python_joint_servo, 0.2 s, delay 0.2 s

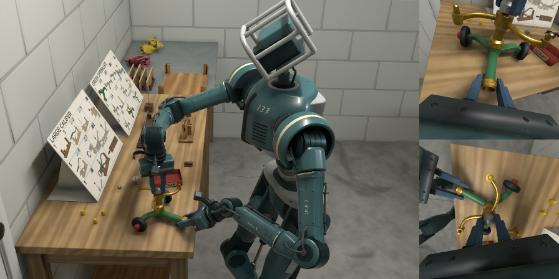R joints 70 14 -71 90 70 -103 160, 457 -19 129, -1 -1 -100, 100 0 -1, 25. L joints 13 43 -57 125 8 -41 -148, 384 48 24, 60 -56 -57, -68 -73 1, 31. Torso joints 439. Base. Camera 702 1311 1111, -26 -82 -51, -95 30 1
right.servo_j([1.226, 0.249, -1.242, 1.563, 1.230, -1.806, 2.793])
right.gripper.move(0.025)
left.servo_j([0.227, 0.755, -0.995, 2.176, 0.141, -0.724, -2.586])
left.gripper.move(0.031)
torso.move(0.439)
base.move(0.000, 0.000, 0.000)

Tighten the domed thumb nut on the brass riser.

right.servo_j([1.225, 0.246, -1.237, 1.570, 1.222, -1.810, 2.841])
right.gripper.move(0.040)
left.servo_j([0.224, 0.752, -0.993, 2.177, 0.136, -0.729, -2.584])
left.gripper.move(0.020)
